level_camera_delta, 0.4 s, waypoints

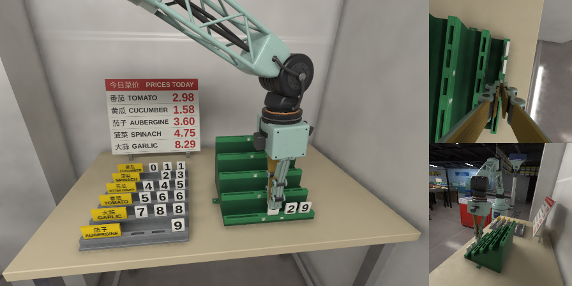R 173 389 473, 7 100 1, 12 0 -99, 5. Base. Camera 456, 1 41 91, 100 -1 0

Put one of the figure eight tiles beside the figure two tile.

R500510500500501500495 B499500500
